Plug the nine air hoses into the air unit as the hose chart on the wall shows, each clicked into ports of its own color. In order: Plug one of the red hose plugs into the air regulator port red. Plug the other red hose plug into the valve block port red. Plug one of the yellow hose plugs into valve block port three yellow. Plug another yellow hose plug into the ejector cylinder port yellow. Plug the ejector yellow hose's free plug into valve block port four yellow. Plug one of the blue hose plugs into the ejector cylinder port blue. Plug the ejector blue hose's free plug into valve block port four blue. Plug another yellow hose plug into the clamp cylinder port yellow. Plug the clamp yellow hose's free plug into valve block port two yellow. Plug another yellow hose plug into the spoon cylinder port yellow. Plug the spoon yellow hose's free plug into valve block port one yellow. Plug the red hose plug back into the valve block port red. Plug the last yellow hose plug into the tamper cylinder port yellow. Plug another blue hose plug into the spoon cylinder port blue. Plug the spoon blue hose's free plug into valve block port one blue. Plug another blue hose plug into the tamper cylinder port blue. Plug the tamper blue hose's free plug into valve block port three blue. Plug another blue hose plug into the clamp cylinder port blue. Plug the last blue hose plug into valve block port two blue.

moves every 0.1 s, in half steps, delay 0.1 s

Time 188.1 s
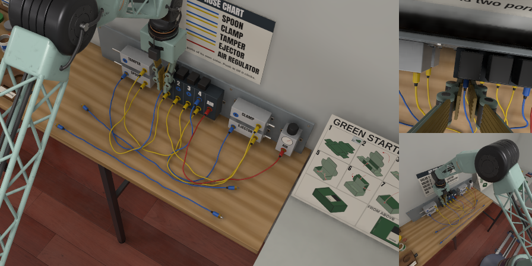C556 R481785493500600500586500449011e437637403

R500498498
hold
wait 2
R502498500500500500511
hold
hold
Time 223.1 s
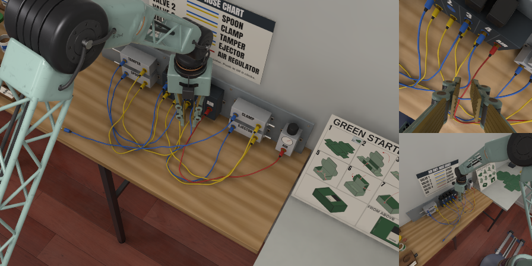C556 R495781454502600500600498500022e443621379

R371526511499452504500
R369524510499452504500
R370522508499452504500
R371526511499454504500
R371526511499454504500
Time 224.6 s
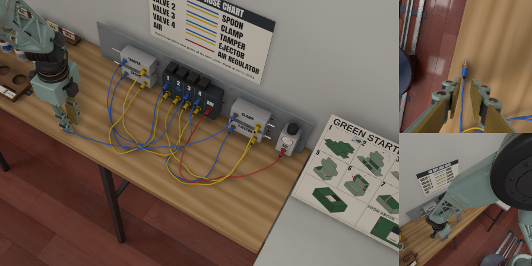C556 R403799460502600499538500592022e395618393

hold
R500500502
hold
hold
hold
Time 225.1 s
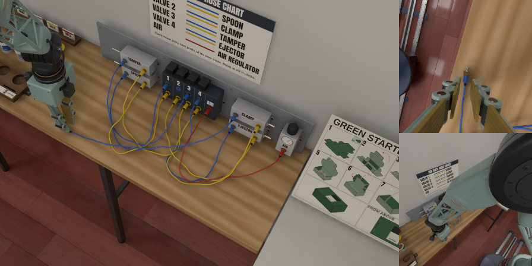C556 R402800461500600500537500593022e395618393

R500520500
R500538500500502500500
R500542502
R500528502
R500514500
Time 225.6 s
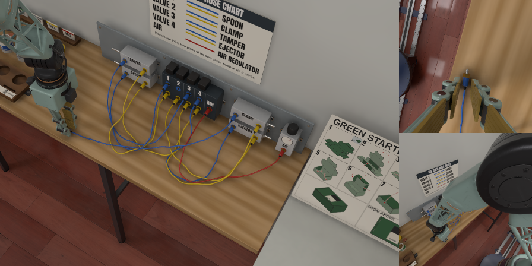C556 R402807461500600500538500592022e395622398

hold
hold
R500498502500500500478
hold
hold
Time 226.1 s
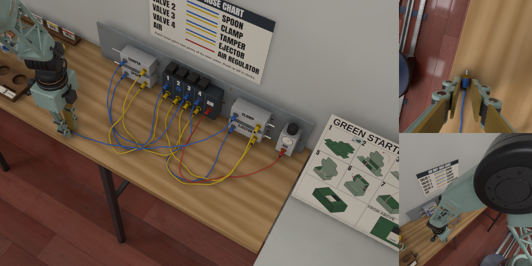C556 R402807461500600500538500592021e395623399

hold
hold
hold
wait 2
R500478500500506500500
R502456500500514500500
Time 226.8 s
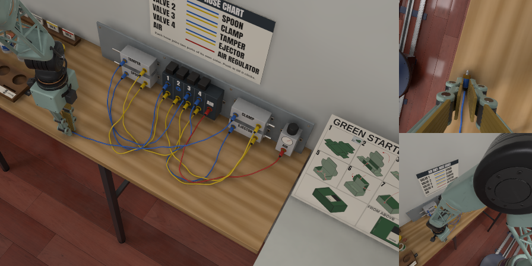C556 R402807461500600500538500592011e395622398

R516432502500528500500
R537426507500544500500
R571438512498554502500
R601462518498558502500
R614482522498560502500
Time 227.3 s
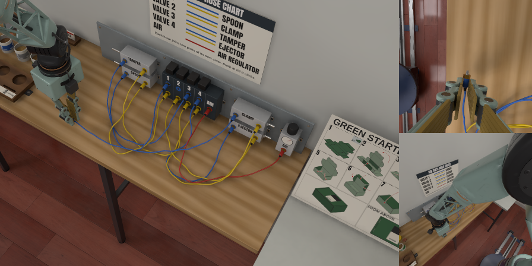C556 R412791463500600501568500573011e402615388

R616482522498560498500
R616480522501558496500
R616480522501558494500
R616480520501560496500
R614482522501560496500
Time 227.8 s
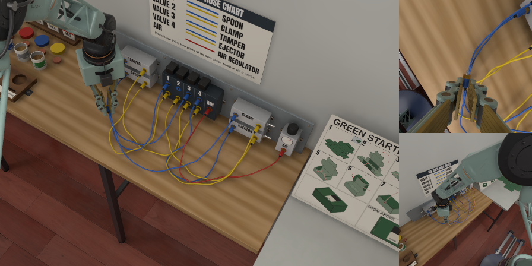C556 R442785468498600500596502528011e418619389

R614482520501558496500
R614482522501558496500
R616484522501558496500
R614492524501558496500
R597508529501554496500
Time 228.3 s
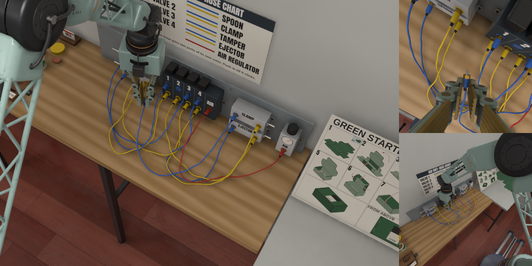C556 R472781474498600500597502475011e434625391

R578526535501546496500
R553530540501528494500
R530520534
R511508522
R503504508503500496500
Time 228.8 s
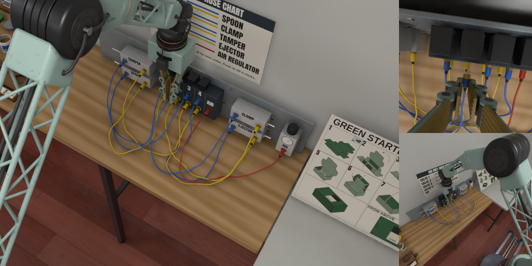C556 R487785482499600499586500449011e441634397

R500500502
hold
hold
R503500506
R506500513
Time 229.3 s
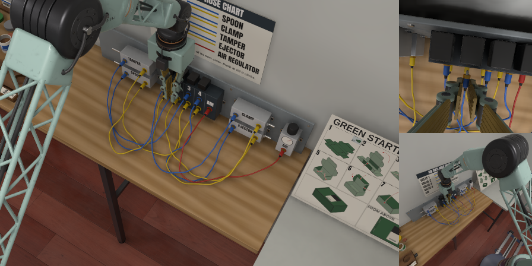C556 R488785483500600500586500449011e441634397

R506502513
R505500511
R507500511
R507500511
R508500515
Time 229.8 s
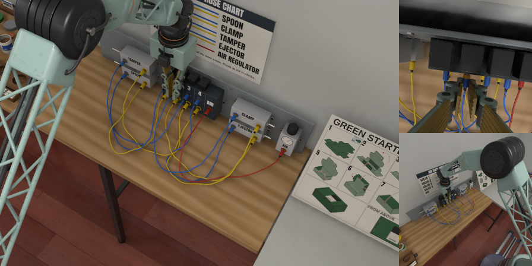C556 R489785486500600499586500449011e442637400

R510500517
R510500517
R510502517
hold
hold
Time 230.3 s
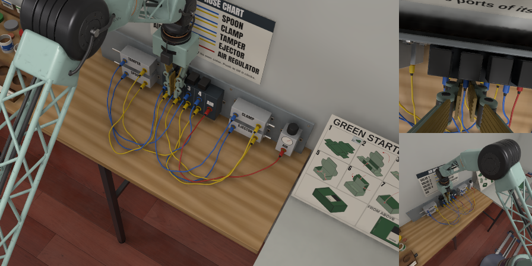C556 R490785487499600498586500449011e443638401

R503502506
R500500502
R498500500
R498500498
hold
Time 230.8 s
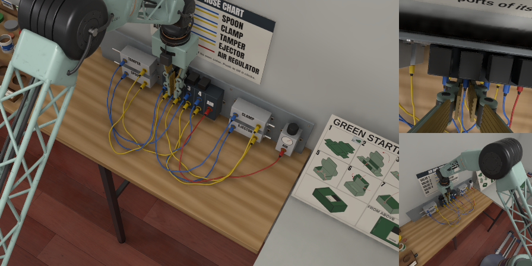C556 R490785487500600500586500449011e442637400

hold
R498500500
R500500500500500500511
hold
hold
hold
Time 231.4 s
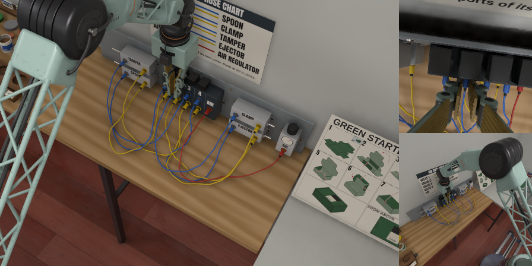C556 R490785487500600500586500449022e442637400

hold
hold
R497478495
R493454491
R488424482
R483412475498500502540
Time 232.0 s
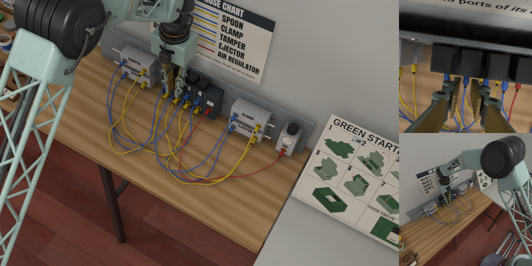C556 R489779486500600501586500449022e440632396

R461404458498500502540
R439412445498500500540
R415438430498500500540
R401464424498500502540
R395480423497500504531
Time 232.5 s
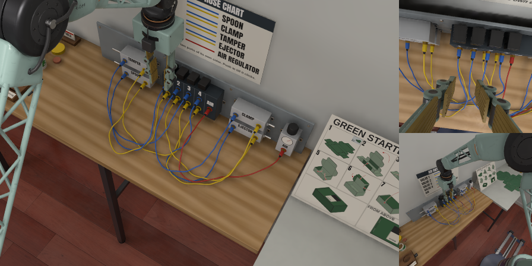C556 R474758472501600501586500449057e425614378

R395480423
R403482430495500503500
R414484438
R434488453
R454492466
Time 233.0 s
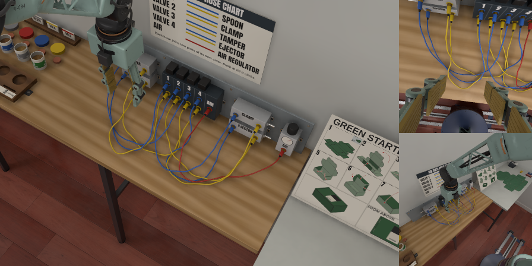C556 R450754454502600502586499449080e411602362

R476498483
hold
hold
hold
R523506497500500500460
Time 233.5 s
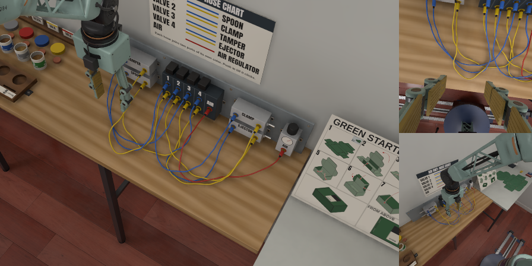C556 R445753451500600500586500449080e410601361

R549510495502500498460
R580518491506500497460
R601520487509500495460
R619524484511500493460
R629526483511500491472
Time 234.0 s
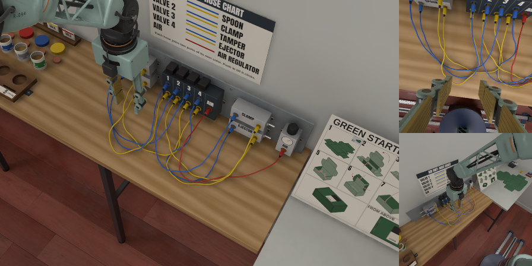C556 R463757449502600504586501449043e420603360

R634528482512500489500
R636526482512500489500
R636528482512502487500
R636528482514502488500
R635528484514500488500
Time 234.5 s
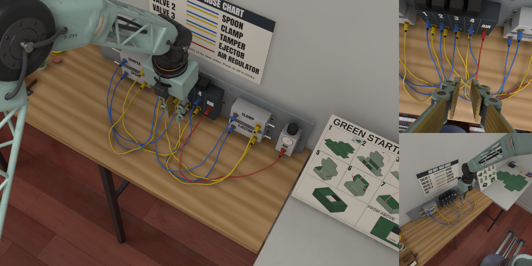C556 R498764445507599514586502449022e437608359

R636526482512500487500
R635526484512502487500
R634526482512502487500
R625526483512502487500
R611524487510500489500
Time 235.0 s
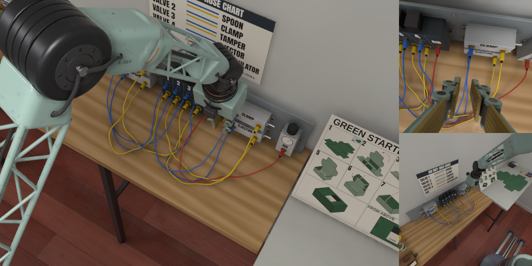C556 R534771440512596524586502449022e457616358

R584516489507500491500
R562512492505502493500
R529506496
R510502499
hold
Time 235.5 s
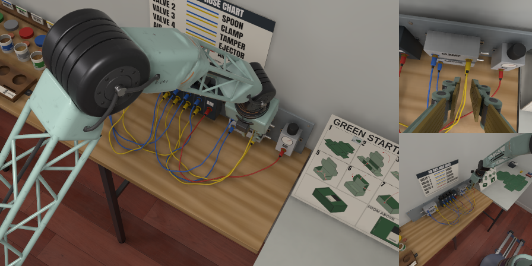C556 R550775438516594529586501449022e464620357

R498498500501500496500
hold
R500500500
R502504502
R503524506
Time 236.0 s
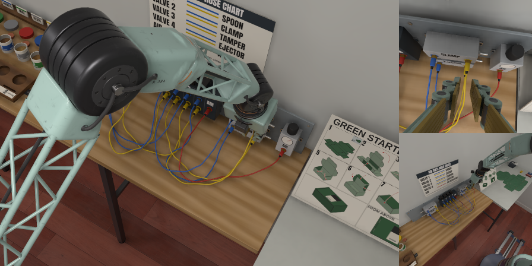C556 R550774438518594529586500449022e464620357

R508546513
R513572522
R517584526
R516584528
R515574524
